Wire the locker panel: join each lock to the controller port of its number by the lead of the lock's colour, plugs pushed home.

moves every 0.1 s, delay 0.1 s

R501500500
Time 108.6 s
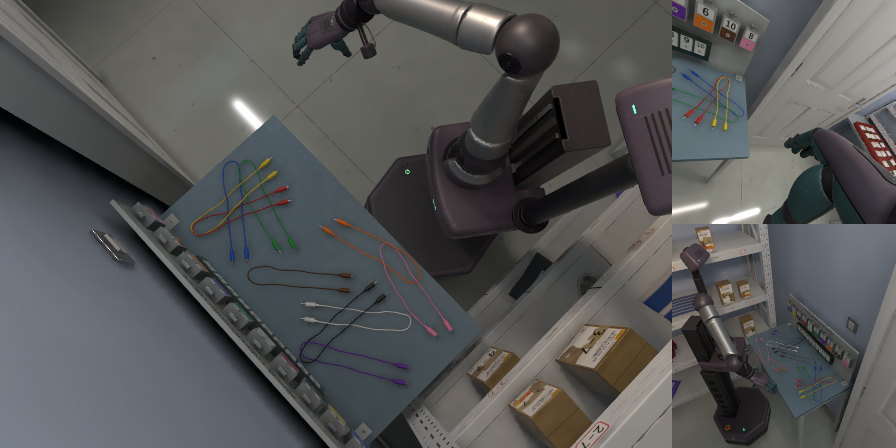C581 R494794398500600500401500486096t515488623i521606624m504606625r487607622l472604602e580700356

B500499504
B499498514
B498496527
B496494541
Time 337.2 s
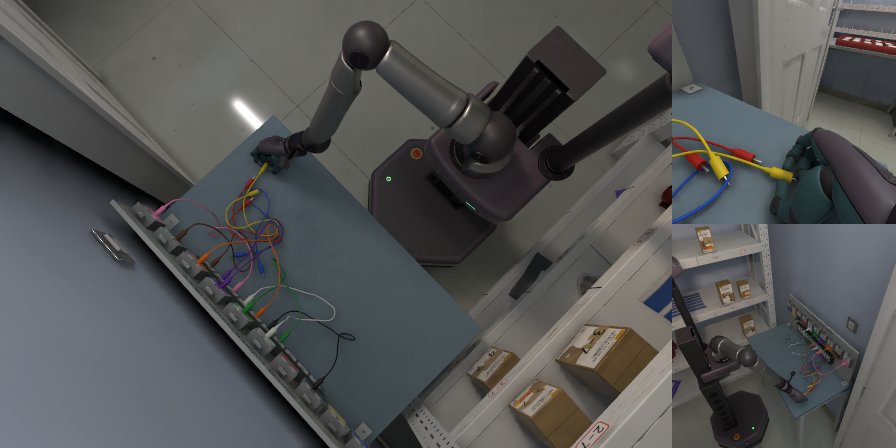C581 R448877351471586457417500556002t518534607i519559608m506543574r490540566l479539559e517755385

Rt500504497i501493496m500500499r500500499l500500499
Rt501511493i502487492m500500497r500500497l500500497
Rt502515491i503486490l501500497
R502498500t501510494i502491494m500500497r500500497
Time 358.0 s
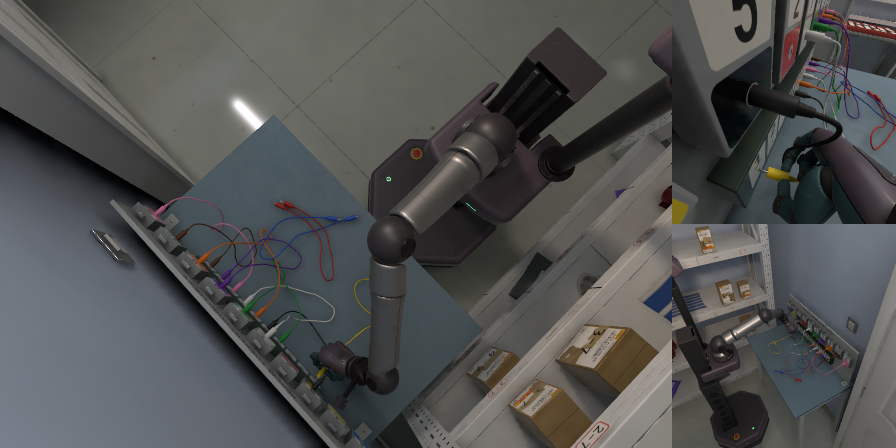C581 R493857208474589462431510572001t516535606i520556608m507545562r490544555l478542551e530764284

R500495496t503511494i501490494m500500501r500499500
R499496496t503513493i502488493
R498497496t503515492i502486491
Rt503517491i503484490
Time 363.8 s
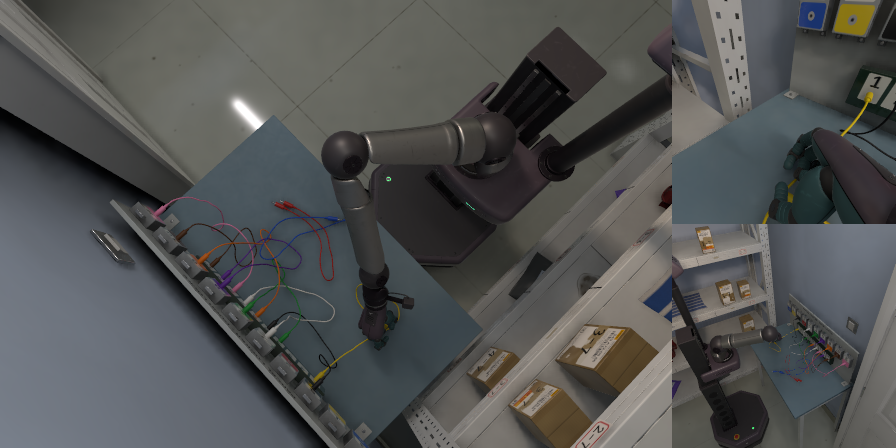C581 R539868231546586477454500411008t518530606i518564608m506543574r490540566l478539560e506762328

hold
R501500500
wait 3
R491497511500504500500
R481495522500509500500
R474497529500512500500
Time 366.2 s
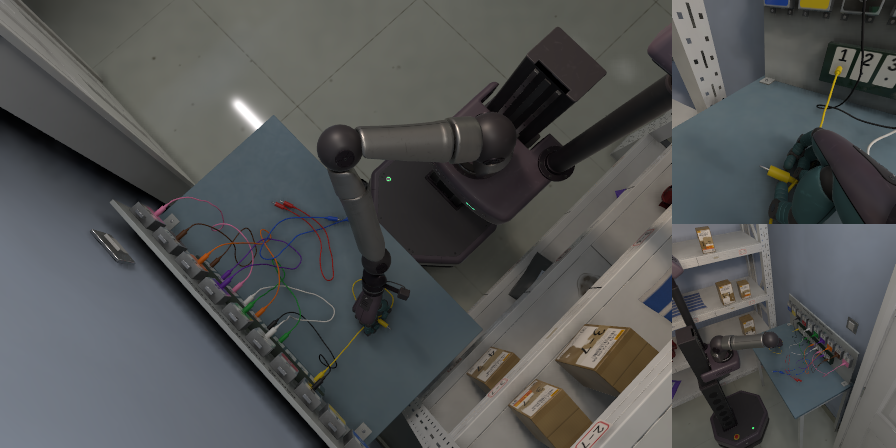C581 R534876239541586469439500421008t518531606i518564608m506543574r490540566l478539560e504769334

hold
hold
R501500501t500504500i501495500
R501501501
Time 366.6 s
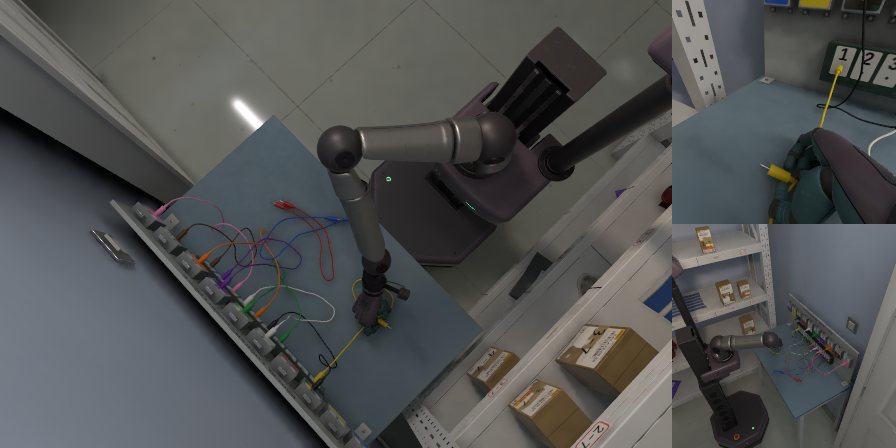C581 R534877239541586469439500421008t518531606i518563608m506543574r490540566l478539560e504769334

Ri500495500
Rt499503500i500495500
Ri499500500
R500499500500501500500t500501499i501497499
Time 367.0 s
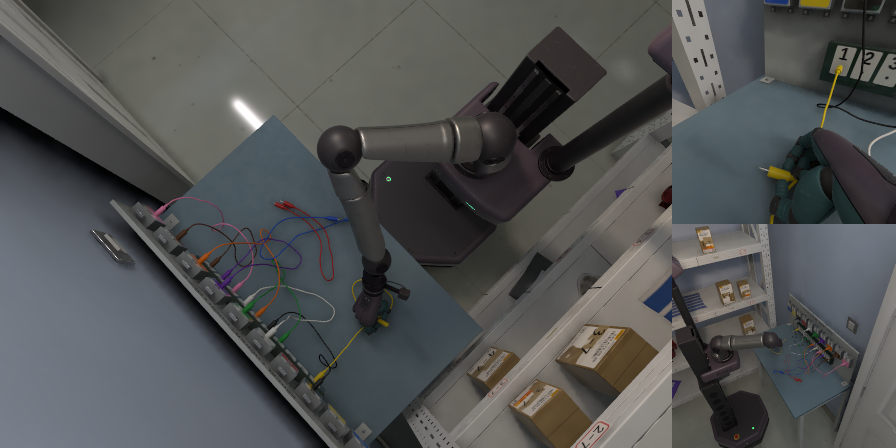C581 R534877239541586469439500421002t518534607i518559609m506543574r490540566l478539560e504769334

R500489499500503500500t500506497i501492496m500500498r500500498l501500498
R499476496500506500500t501511494i503488493m500500497r500500497
R496463489501515500500t501512494i503487493m500500497l501500497
R494456483502524500500m500500497r500500497
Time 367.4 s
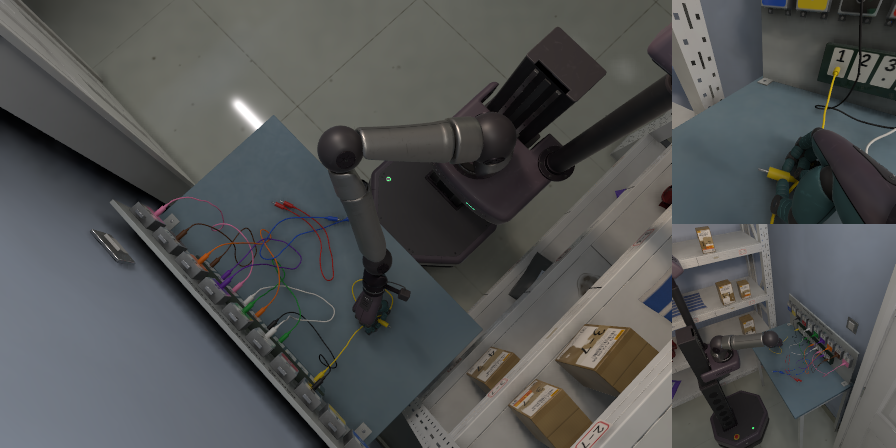C581 R533873238540586467436500423001t518534606i520556607m506543572r490540564l479539558e506763332

R492455478502532500500m500500497r500500497l500500497
R492458475502537500500t501512494m500500497e539445450
R491460474503539499500t501513493m500500497r500500497l500500498e543452450
R491462473503540499500m500500497l500501498
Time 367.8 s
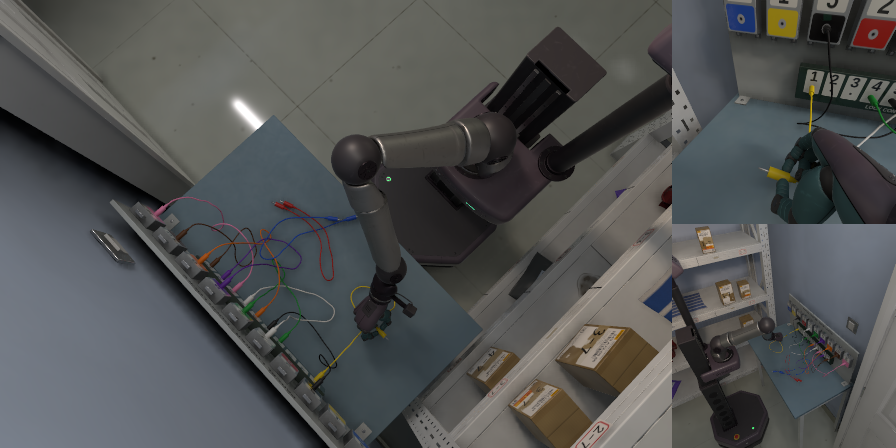C581 R530860231528586458415502448000t518535606i519556607m506543568r491540561l479539555e516746317

R490462472503540499500m500500497r499500497l500501498
R491463472502540498500
R491462471502540498500m500501498r500501498l500501498
R492463472502540497500e528493469
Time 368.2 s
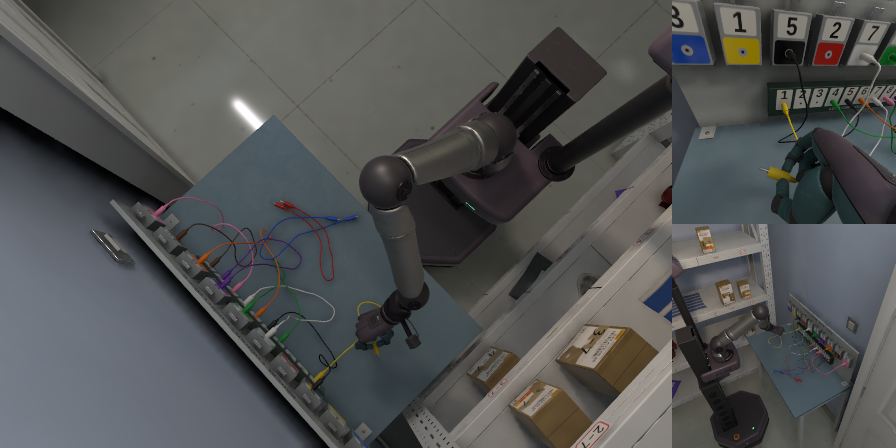C581 R526849222510587452401505488000t518535606i519556608m506544565r490540558l478540553e529736305

R492463472502540497500e523500471
R492464472502540497500m500501499r499501499l500501499e519507470
R492464471502540497500e518513468
R490464469501539496500
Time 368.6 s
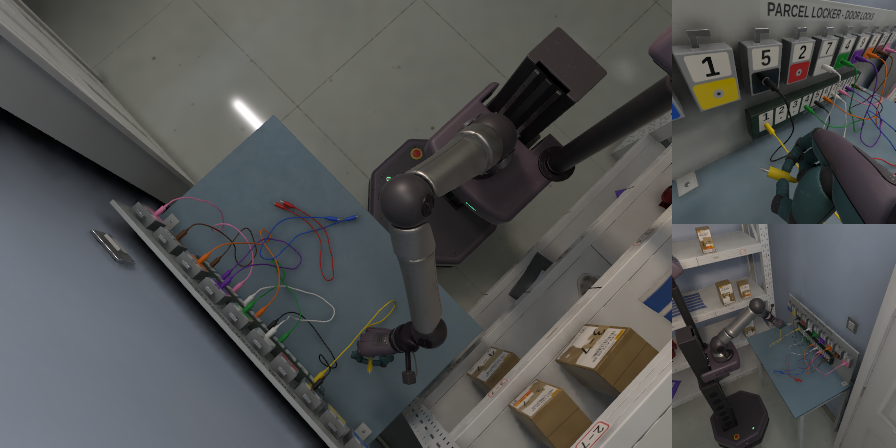C581 R522837212491588453405507530001t518535606i519556608m506545563r490541556l478542551e536737296

R484467465500538496500r500502499
R478472462500534497500
R475481464500525498500
R475490469500515499500
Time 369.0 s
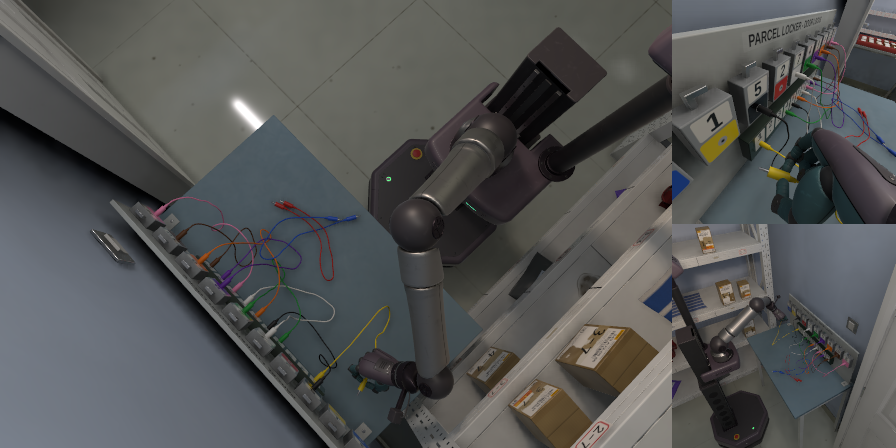C581 R516828201477589460424510565001t518535606i519556608m506545563r490543556l478542551e541745284

R481495480
hold
hold
hold
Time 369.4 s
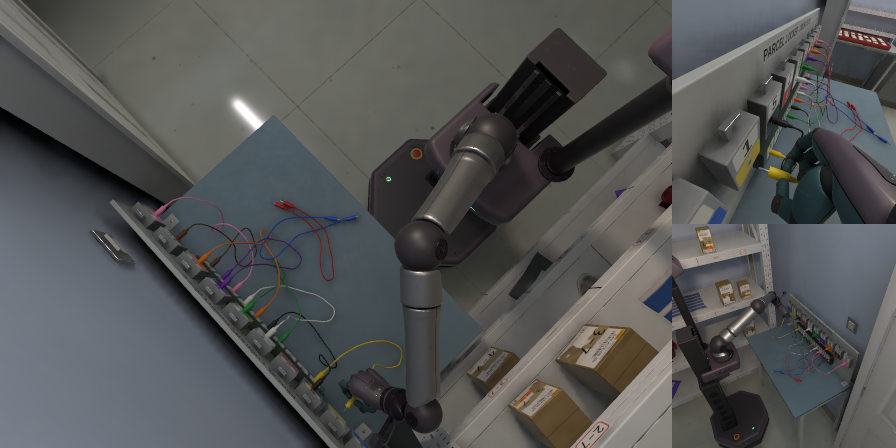C581 R510826195475589463431510571001t518535606i519556608m506545563r490543556l478542551e543751280

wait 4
R500499502
R500499503
R500499503500501500500
hold
hold
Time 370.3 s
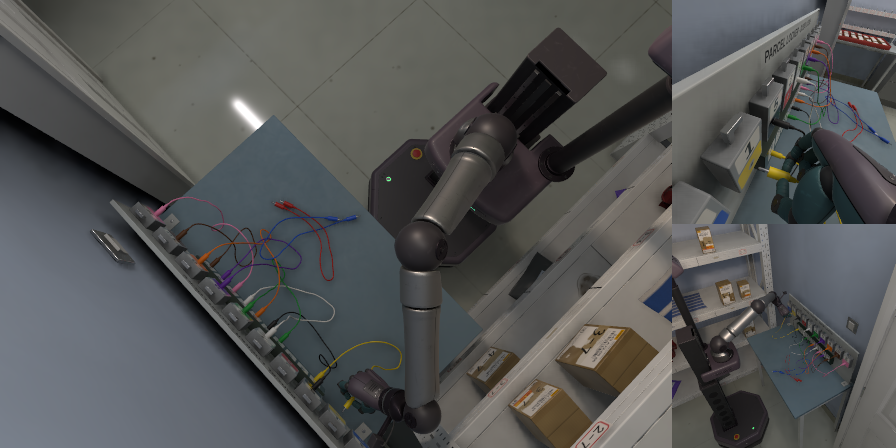C581 R510826195474589462431510572001t518535606i519556608m506545563r490543556l478542551e543751280

hold
R499499500502502497500
R498499499504505494500
R497499498506507492500
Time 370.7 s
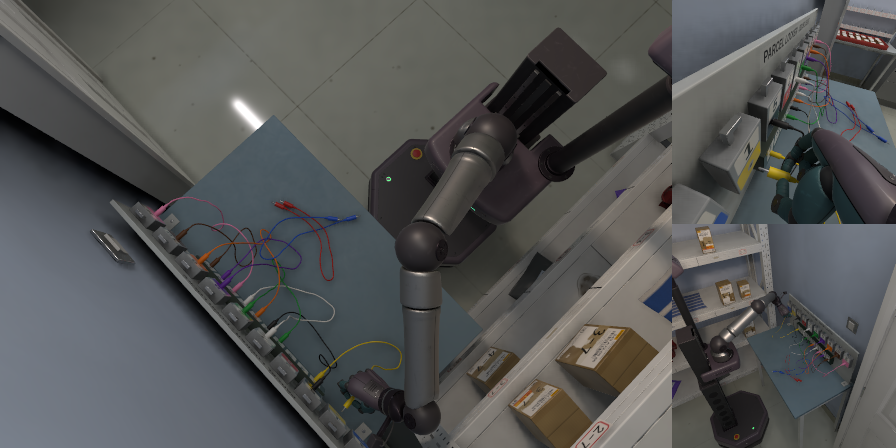C581 R510826195475590465433510573001t518535606i519556608m506545563r490543556l478542551e543752279

R497500498507507492500
R496500498506505494500
R496500497
R496499497
